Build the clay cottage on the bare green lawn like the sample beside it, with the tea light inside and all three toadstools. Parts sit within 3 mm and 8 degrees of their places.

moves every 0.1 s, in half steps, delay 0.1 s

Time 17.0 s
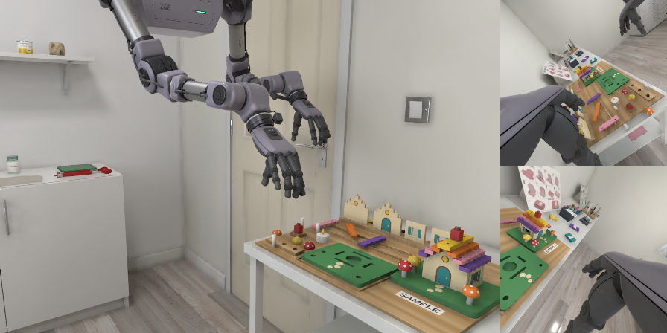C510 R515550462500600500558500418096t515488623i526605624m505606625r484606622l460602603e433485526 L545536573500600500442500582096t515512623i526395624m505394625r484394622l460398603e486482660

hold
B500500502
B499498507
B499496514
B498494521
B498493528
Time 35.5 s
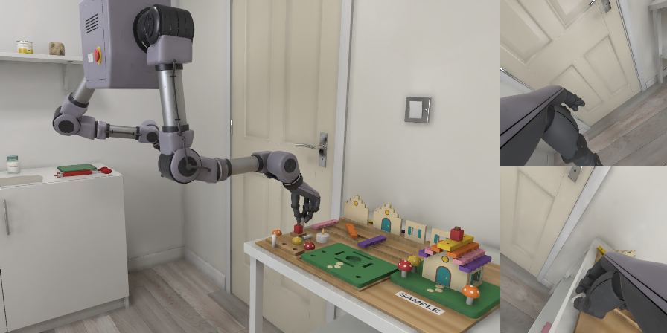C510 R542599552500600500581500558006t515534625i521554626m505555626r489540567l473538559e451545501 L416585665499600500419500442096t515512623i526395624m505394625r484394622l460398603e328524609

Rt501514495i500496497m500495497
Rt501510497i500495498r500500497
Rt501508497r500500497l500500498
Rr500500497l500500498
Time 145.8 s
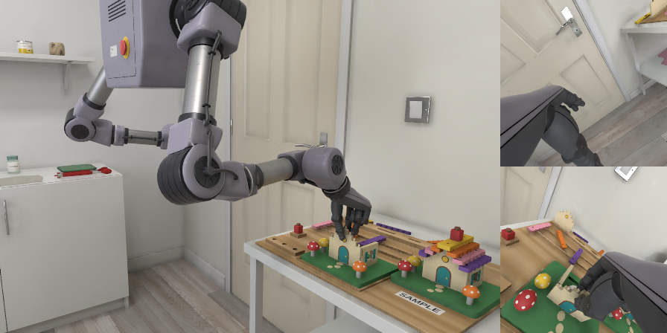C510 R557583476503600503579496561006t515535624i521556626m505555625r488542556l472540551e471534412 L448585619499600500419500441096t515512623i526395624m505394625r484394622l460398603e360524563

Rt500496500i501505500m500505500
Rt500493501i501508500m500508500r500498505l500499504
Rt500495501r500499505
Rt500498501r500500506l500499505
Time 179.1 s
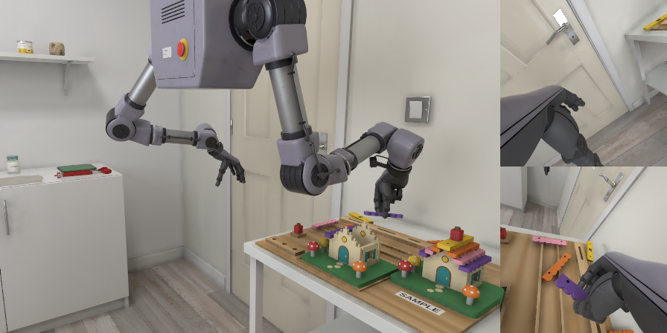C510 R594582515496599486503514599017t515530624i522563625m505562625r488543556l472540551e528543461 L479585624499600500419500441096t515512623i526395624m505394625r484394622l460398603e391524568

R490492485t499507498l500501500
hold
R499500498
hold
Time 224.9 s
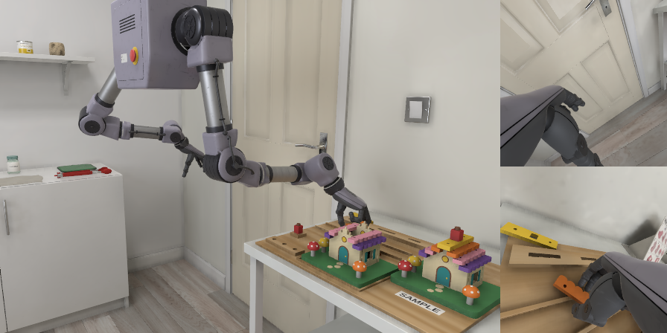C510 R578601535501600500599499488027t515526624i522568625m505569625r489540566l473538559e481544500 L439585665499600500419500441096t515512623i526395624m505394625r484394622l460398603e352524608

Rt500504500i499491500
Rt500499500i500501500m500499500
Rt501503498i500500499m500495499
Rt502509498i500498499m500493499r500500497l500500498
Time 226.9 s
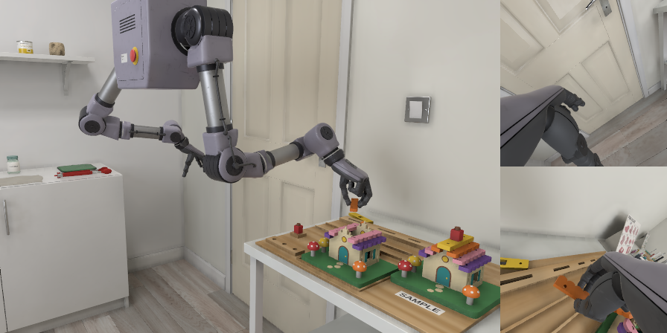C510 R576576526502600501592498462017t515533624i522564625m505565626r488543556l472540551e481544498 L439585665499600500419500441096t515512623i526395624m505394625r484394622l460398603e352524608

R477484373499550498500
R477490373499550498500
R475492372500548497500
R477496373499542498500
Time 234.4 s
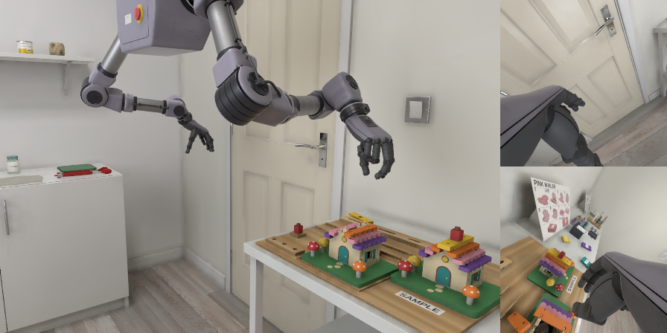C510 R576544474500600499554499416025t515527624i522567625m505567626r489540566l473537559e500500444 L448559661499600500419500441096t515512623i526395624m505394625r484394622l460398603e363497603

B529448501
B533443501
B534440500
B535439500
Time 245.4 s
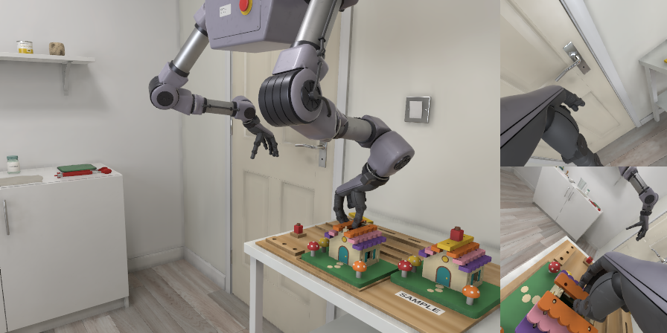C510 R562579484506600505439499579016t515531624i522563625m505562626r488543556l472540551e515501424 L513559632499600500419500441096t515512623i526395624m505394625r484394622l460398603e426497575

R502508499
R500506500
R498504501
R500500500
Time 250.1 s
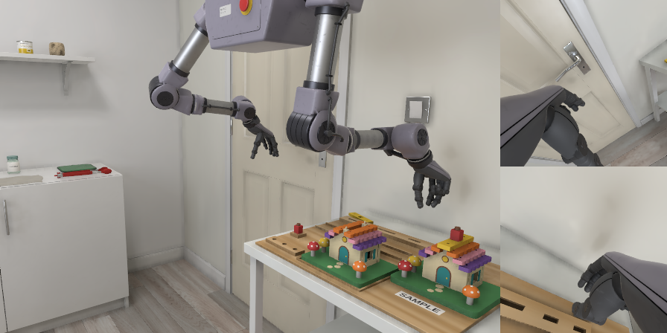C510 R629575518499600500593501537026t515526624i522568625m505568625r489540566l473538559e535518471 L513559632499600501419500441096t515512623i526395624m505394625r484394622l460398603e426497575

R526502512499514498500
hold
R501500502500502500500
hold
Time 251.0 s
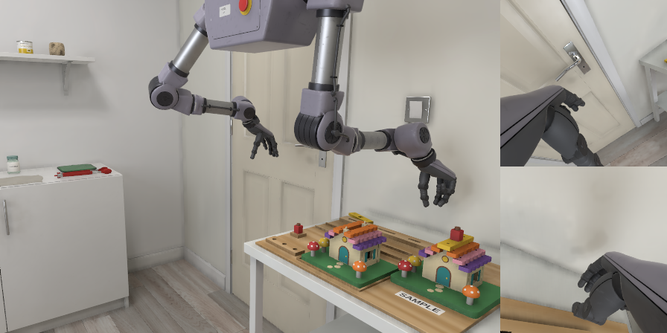C510 R631575521500600500595500531026t515526624i522568625m505568625r489540566l473538559e536518476 L512559634499600500419500441096t515512623i526395624m505394625r484394622l460398603e424497577

B501545500
R497502505 B501555500
B501563500
B501565500
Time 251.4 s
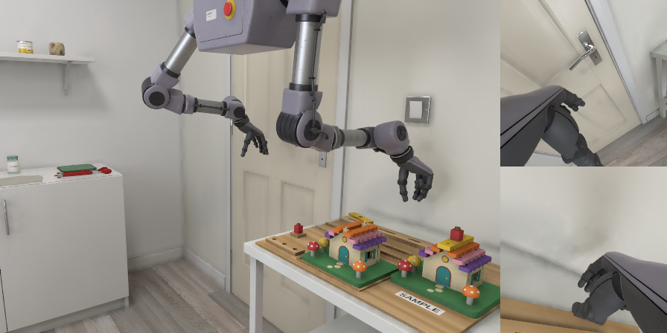C510 R618575539500600500595500531026t515526624i522568625m505568625r489540566l473538559e524518494 L499559652499600501419500441096t515512623i526395624m505394625r484394622l460398603e412497594

B502567500
B502563500
B501560499
B501550499
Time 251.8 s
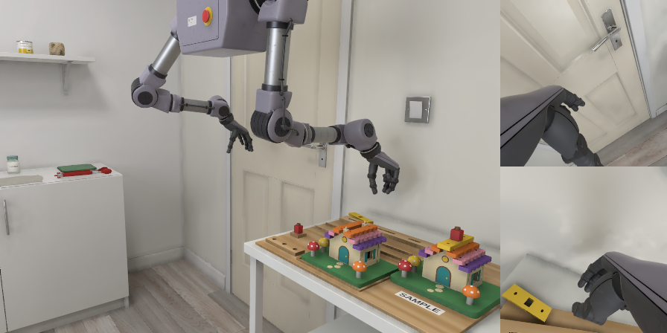C510 R602575561500600500595500531026t515526624i522568625m505568625r489540566l473538559e508518516 L484559674499600501419500441096t515512623i526395624m505394625r484394622l460398603e396497616

B501539500
B501527500
B500513500
hold
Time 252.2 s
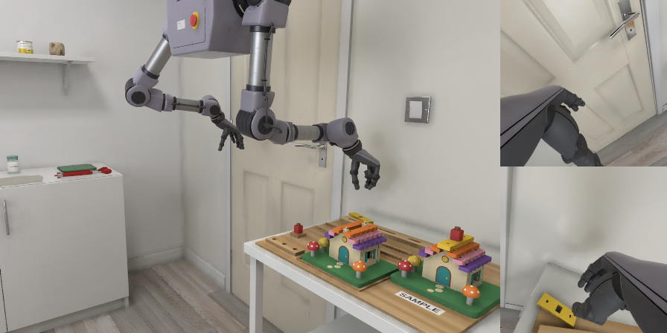C510 R595575571500600500595500531026t515526624i522568625m505568625r489540566l473538559e502518525 L477559684499600500419500441096t515512623i526395624m505394625r484394622l460398603e390497626

hold
hold
hold
hold
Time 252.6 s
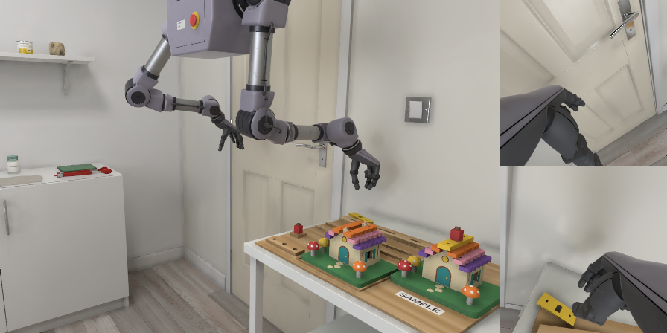C510 R596575571500600500595500531026t515526624i522568625m505568625r489540566l473538559e501518526 L477559684499600500419500441096t515512623i526395624m505394625r484394622l460398603e389497626

hold
R500506500
R500516500
R500540500
R500564500
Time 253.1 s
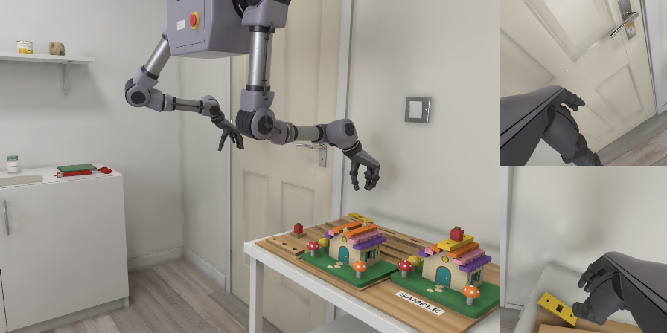C510 R596577571500600500595500531026t515526624i522568625m505568625r489540566l473538559e502518526 L477559684499600500419500441096t515512623i526395624m505394625r484394622l460398603e389497626

R500574500
R500570500
R500548500
R498524501
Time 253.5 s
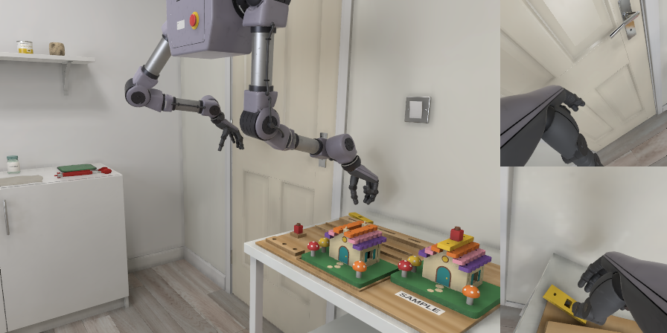C510 R596590571500600499595501531026t515526624i522568625m505568625r489540566l473538559e505518526 L477559684499600500419500441096t515512623i526395624m505394625r484394622l460398603e389497626

R500508500
hold
hold
hold
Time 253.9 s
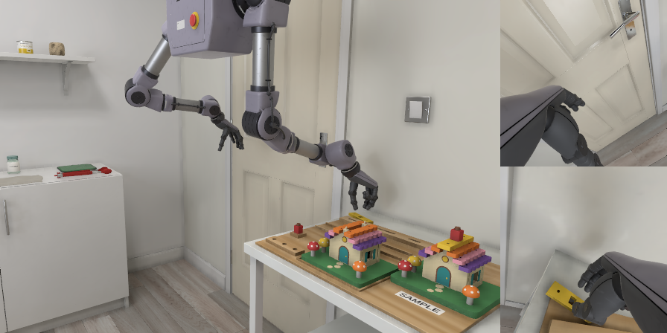C510 R596593571500600500595500531026t515526624i522568625m505568625r489540566l473538559e506518526 L477559684499600500419500441096t515512623i526395624m505394625r484394622l460398603e389497626

R500504500t500496500i500503500m500503500
R499510498502500499500t500494500i500505500m500505500
R500512500t500495500
R499514498
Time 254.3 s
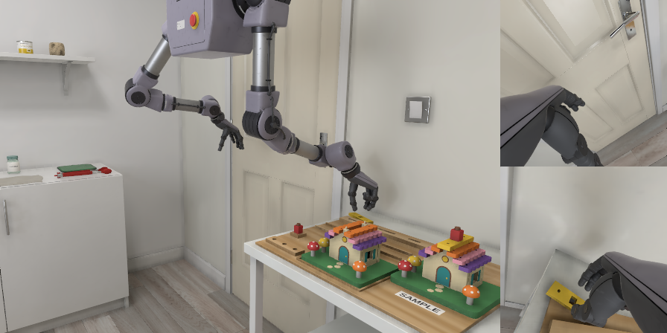C510 R596595571500600500595500531034t515522625i523571625m505571625r489540566l473538559e506518526 L477559684499600500419500441096t515512623i526395624m505394625r484394622l460398603e389497626

R500522500i500501500
R500532500
R500532500
R500524500
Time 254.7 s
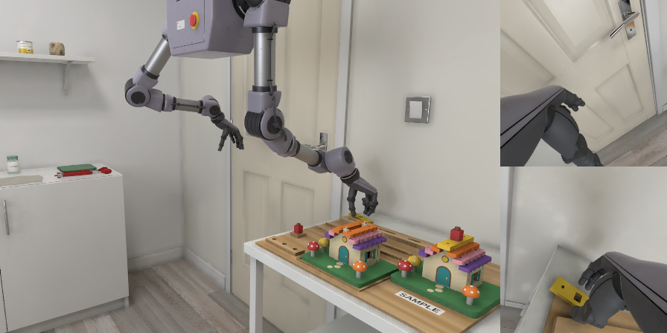C510 R595600571500600500595500531037t515521624i523573625m505573625r489540566l473538559e508518526 L477559684499600500419500441096t515512623i526395624m505394625r484394622l460398603e389497627

R500516500
R500512500
hold
hold
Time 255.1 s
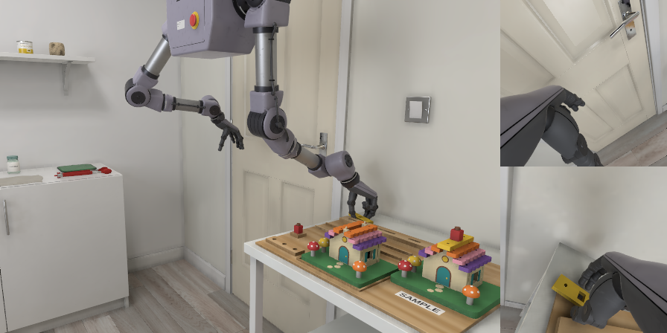C510 R596602571500600500595500531038t515520624i523573625m505573625r489540566l473538559e510518527 L477559684499600500419500441096t515512623i526395624m505394625r484394622l460398603e389497626

hold
R497504497t500504500i500497500m500497500
Rt500507500i499493500m500493500
Rt500511500i499490500m500491500
R499502498t500504500i500499500m500499500
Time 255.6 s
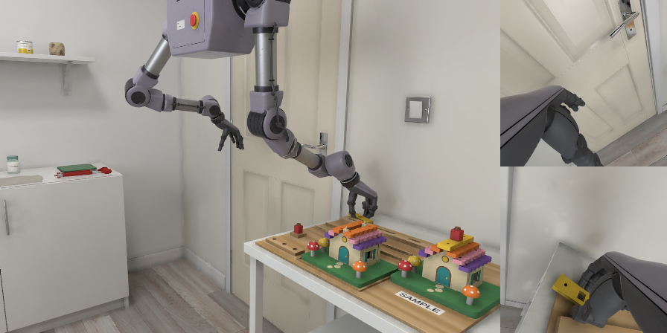C510 R596602571500600500595500531029t515522625i522566626m505566625r489540566l473538559e510518527 L477559684499600500419500441096t515512623i526395624m505394625r484394622l460398603e389497626

Rt501511498i500497499m500498499r500500498l500500499
R502504499500498497500t501514497i500496499m500496499r500500497l500500497
Rr500500497
Rr500500497l500500498
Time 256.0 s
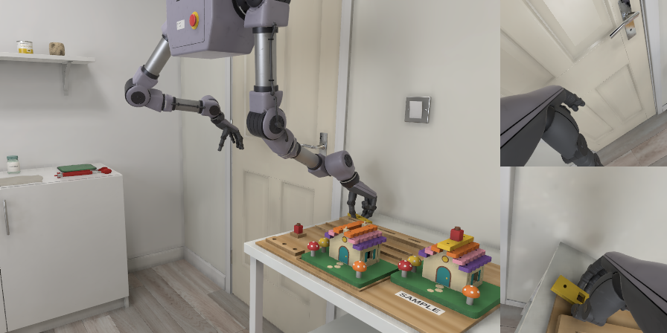C510 R595602571500600500595500532025t515524625i522564625m505564625r489540563l473538557e509518527 L477559684499600500419500441096t515512623i526395624m505394625r484394622l460398603e389497626

Rm500498499r500500497l500500498
Rr500500497l500500498
Rr500500497l500500498
Rr500501497l500501498
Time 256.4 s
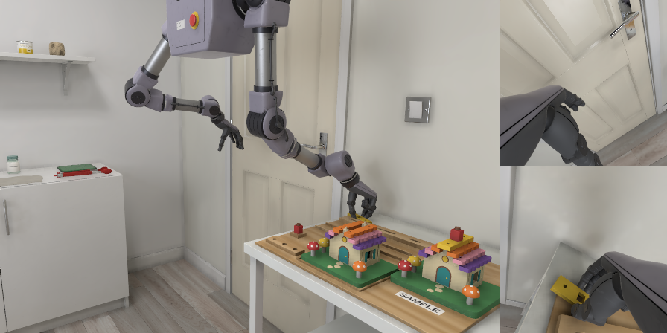C510 R595602571500600500595500532025t515524625i522563625m505564625r489541559l473538554e509518527 L477559684499600500419500441096t515512623i526395624m505394625r484394622l460398603e389497626

Rr500501497l500501498
hold
Rr500501499l500501498
hold
R502498499
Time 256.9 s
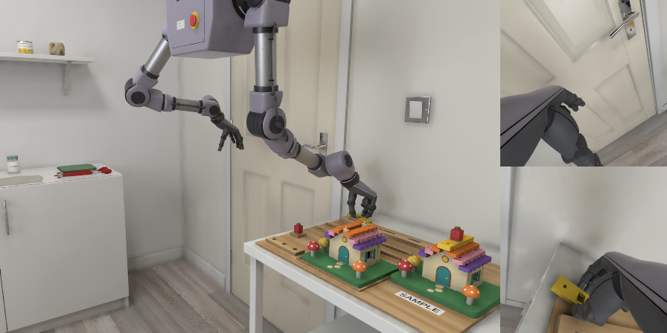C510 R595602571500600500595500532025t515524625i522563625m505564625r488542556l472540551e509518527 L477559684499600500419500441096t515512623i526395624m505394625r484394622l460398603e389497626

R502490499500502497500
R499468490500504497500
R491450477500510500500t500509498i500495499m500495499r500501499l500501500
R479446441500520500500
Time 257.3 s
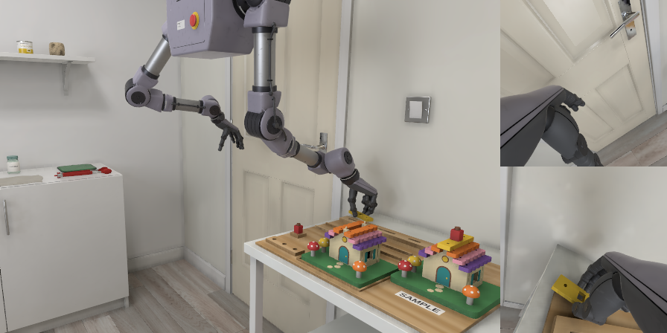C510 R595598569501600500595499530024t515526625i522565625m505565625r488542556l472540551e508518526 L477559684499600500419500441096t515512623i526395624m505394625r484394622l460398603e389497627

R468450409500530500500
R461458386500540500500
R460462385500546500500
R461466386500548500500
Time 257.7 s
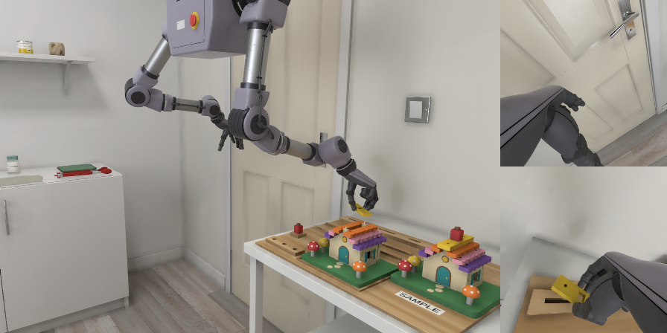C510 R588587548501600501600499503024t515526625i522565626m505565625r488543555l472541551e494517510 L477559684499600500419500441096t515512623i526395624m505394625r484394622l460398603e389497627

R460466385500552500500
R460466382500554500500
R460468382500554500500
R460466382499554498500
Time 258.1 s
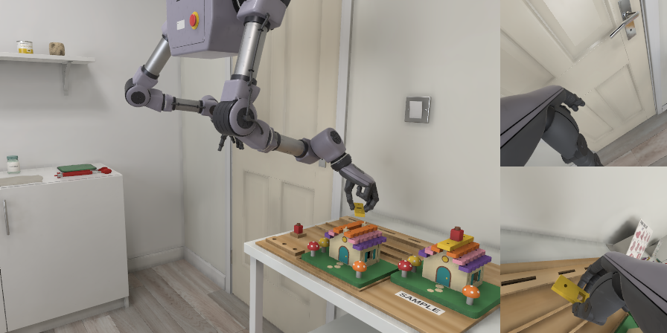C510 R580580524501600501594499466024t515526625i522565626m505565625r488543555l472541551e486512494 L477559684499600500419500441096t515512623i526395624m505394625r484394622l460398603e389497627

R460466385499552498500
R460466385499552498500
R462468383500550500500
R462470383498544501500
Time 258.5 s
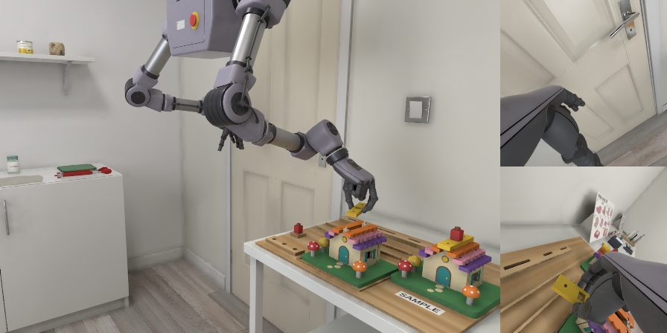C510 R572573500503600501576498435024t515526625i522565626m505565625r488543555l472541551e484503475 L477559684499600500419500441096t515512623i526395624m505394625r484394622l460398603e389497627

R463476388498540501500t502509498m500495498
R469496411498530501500
R478514437500520500500
R489520468
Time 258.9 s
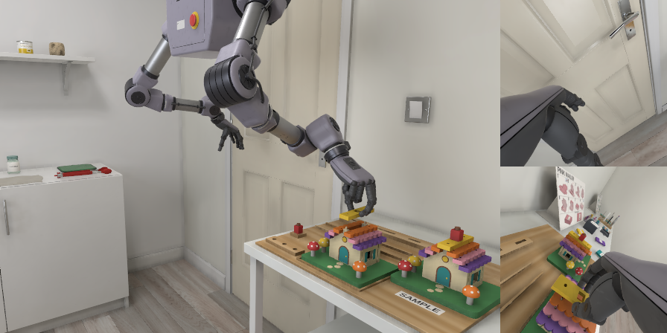C510 R566571481503600500560499420024t516526625i522565626m505565625r488543555l472541551e487491459 L477559684499600500419500441096t515512623i526395624m505394625r484394622l460398603e389497627

R495516488
hold
R501504502497500500500
hold
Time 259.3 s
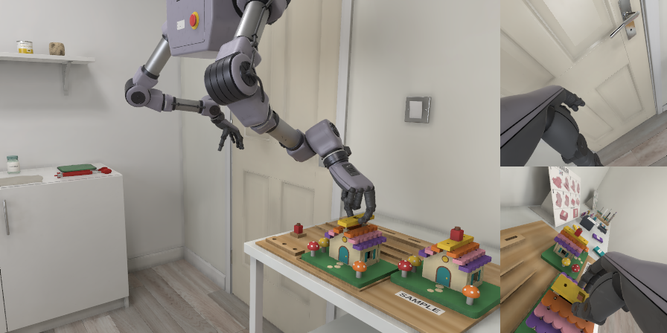C510 R566573480503600500559498419024t516526625i522565626m505565625r488543555l472541551e487492459 L477559684499600500419500441096t515512623i526395624m505394625r484394622l460398603e389497627

R500500500
hold
hold
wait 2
R500502500
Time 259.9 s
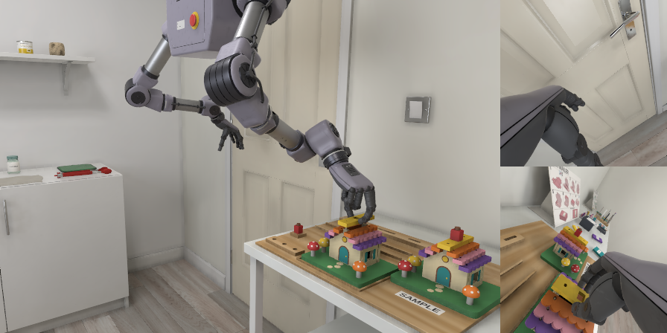C510 R566573480503600499559498419024t516526625i522565626m505565625r488543555l472541551e486492460 L477559684499600500419500441096t515512623i526395624m505394625r484394622l460398603e389497627

R500502503498500501500
R500504503t500509498i500494498m500495498
R500504503
R500504500
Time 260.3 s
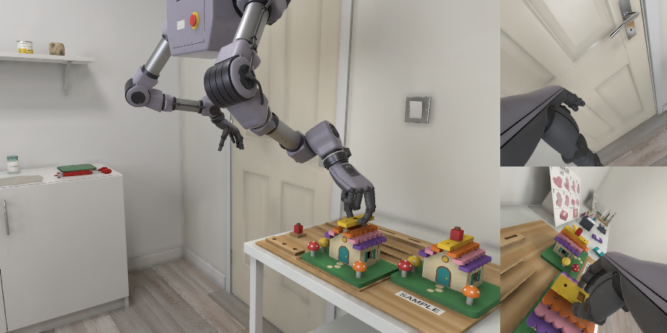C510 R565574480502600499559497419024t515526625i522564625m505565625r488543555l472541551e486493461 L477559684499600500419500441096t515512623i526395624m505394625r484394622l460398603e389497627

R500504500
R500504500
R500506500
R500506500
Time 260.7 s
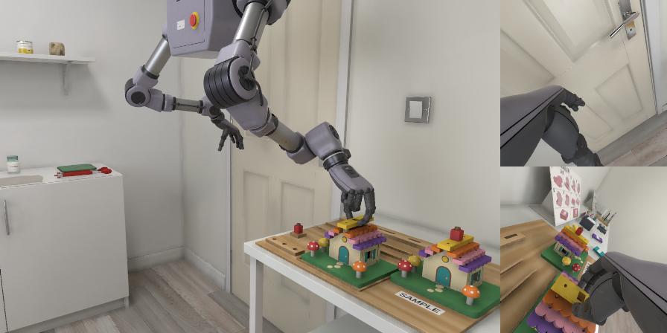C510 R565575480502600499559497419024t515526625i522564625m505565625r488543555l472541551e486493461 L477559684499600500419500441096t515512623i526395624m505394625r484394622l460398603e389497627

R500506500
R500508500
R500508500
hold
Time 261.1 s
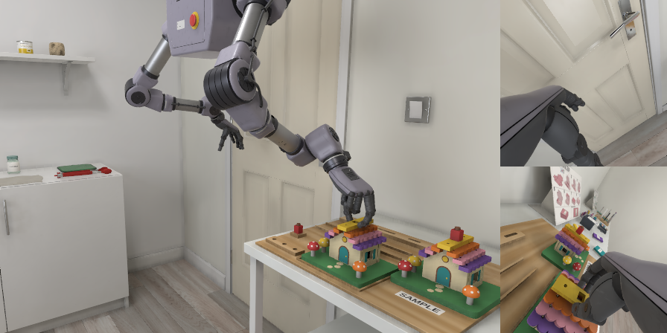C510 R565577480502600499559497419024t515526625i522564625m505564625r488543555l472541551e486494462 L477559684499600500419500441096t515512623i526395624m505394625r484394622l460398603e389497626

hold
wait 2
Rt500507499i500496499m500496499
R500498500t500502500i500499500m500499500
Rt500499500i500501500m500501500
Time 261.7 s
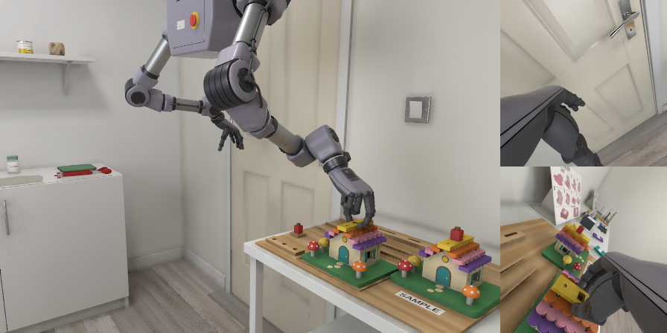C510 R565577480502600499559497419024t515525625i522564625m505564625r488543555l472541551e486494463 L477559684499600500419500441096t515512623i526395624m505394625r484394622l460398603e389497627

hold
Ri500501500m500501500
Rt500499500i500501500m500501500
Rt500497500i500503500m500503500
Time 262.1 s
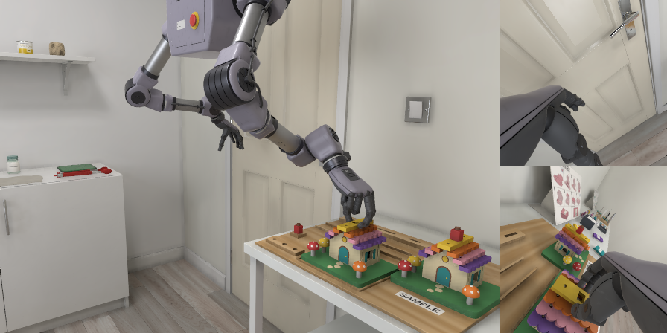C510 R565576480502600499559497419027t515524625i522566625m505566625r488543555l472541551e486494462 L477559684499600500419500441096t515512623i526395624m505394625r484394622l460398603e389497627

Rt500496500i500505500m500505500r500499503l500499502
Rt500501500i500502500m500502500r500497506l501498505
R500496500t500501500i500501500m500501500r500497507l501498506
R500490500t500502500r500499506l500498505
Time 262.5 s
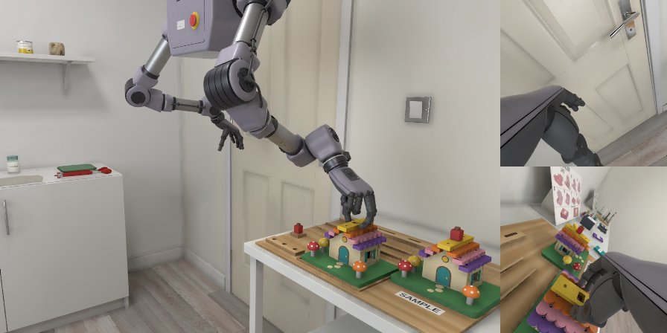C510 R565576480502600499559497419034t515521625i523570625m505570625r488542559l472539553e486494462 L477559684499600500419500441096t515512623i526395624m505394625r484394622l460398603e389497627

R497478505498492501500i500501500m500501500r500500504l500499503
R490464516500478500500r500500503l500500502
R483468530500458500500
R475486542500442500500
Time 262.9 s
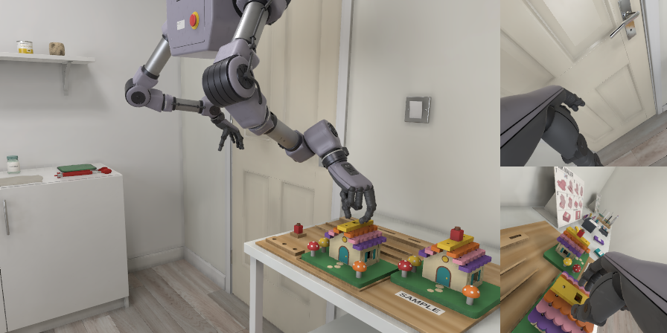C510 R565572482502600498564497423032t515523625i523570625m505570625r489540565l473538559e485491460 L477559684499600500419500441096t515512623i526395624m505394625r484394622l460398603e389497627

R472504547500432500500
R471510546501430502500
R474512540501428502500
R477512541501426502500
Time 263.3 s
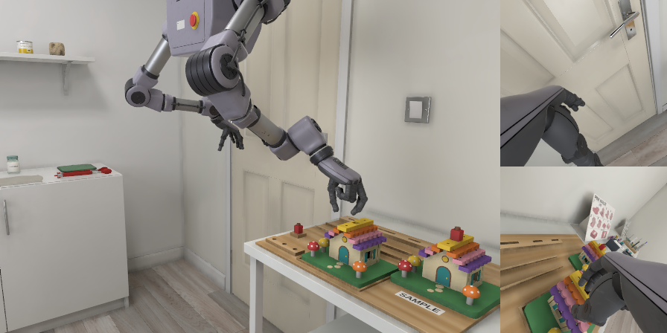C510 R559571490502600499591498459032t515523625i523570625m505571625r489540566l473538559e476486459 L477559684499600500419500441096t515512623i526395624m505394625r484394622l460398603e389497627

R477512538501426502500
R478512537501428502500
R480512535501428502500
R480512535503428500500
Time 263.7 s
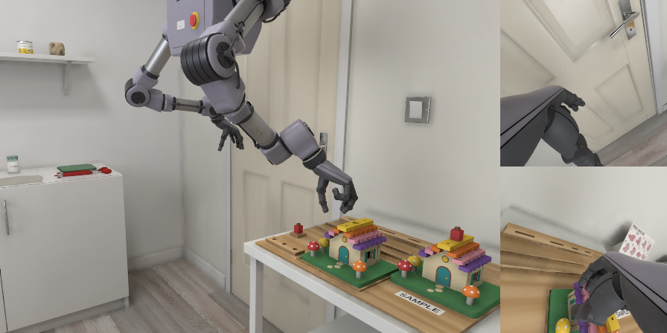C510 R554574499501600499599499516032t515523625i523570625m505571625r489540566l473538559e476480455 L477559684499600500419500441096t515512623i526395624m505394625r484394622l460398603e389497627

R480510532501434502500
R484508527501440502500
R485508529501442502500
R486508527500440500500
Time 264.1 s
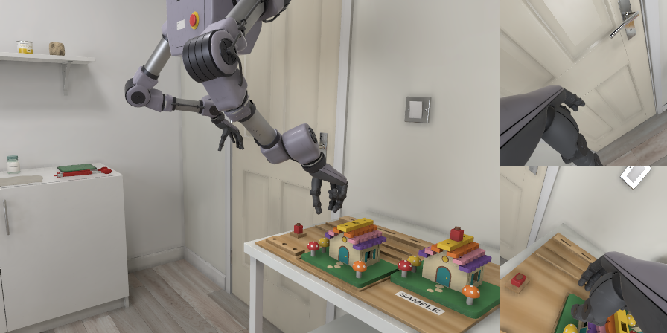C510 R550576506501600501582499558032t515523625i523570625m505571625r489540566l473538559e478480453 L477559684499600500419500441096t515512623i526395624m505394625r484394622l460398603e389497626

R483510530498436501500
R480510532498434501500
R478510537498430501500
R478510537501428502500
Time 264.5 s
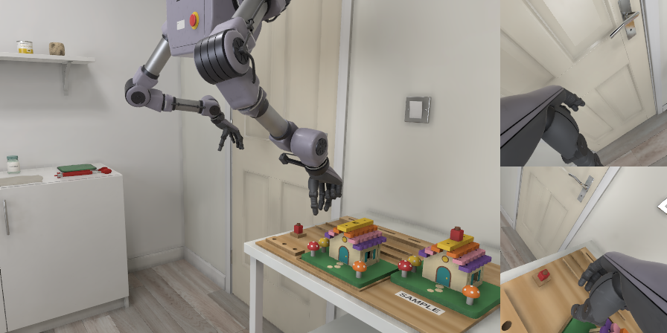C510 R547578511501600500553500585032t515523625i523570625m505571625r489540566l473538559e484480451 L477559684499600500419500441096t515512623i526395624m505394625r484394622l460398603e389497626

R478512537501428502500
R478512539500426503500
R477514541498426501500
R475518542498426501500
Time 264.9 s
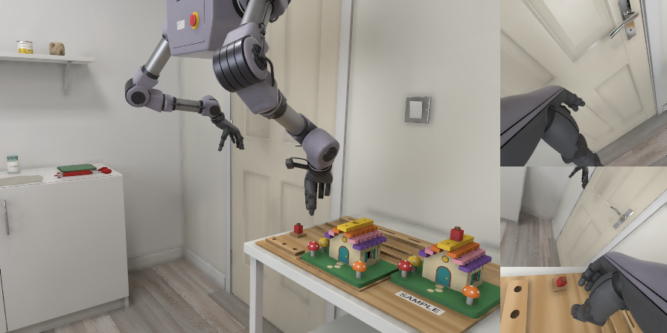C510 R541580520500600500499500600032t515523625i523570625m505571625r489540566l473538559e493488454 L477559684499600500419500441096t515512623i526395624m505394625r484394622l460398603e389497626

R475522542498428501500
R477530541498434501500
R480538535498440501500
R486532520497462503500
